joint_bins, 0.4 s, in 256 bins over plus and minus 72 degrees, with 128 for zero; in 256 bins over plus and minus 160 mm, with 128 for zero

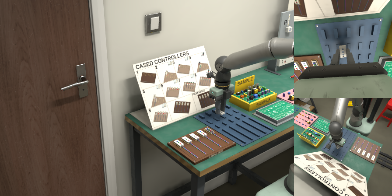R joints 27 15 37 108 -10 61 14, 487 38 44, 0 0 -100, 1 -100 0, 20. Torso joints 283. Camera -548 1130 857, 74 -50 -45, -56 -83 -2

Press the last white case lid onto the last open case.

113 120 134 136 132 126 148 32 128
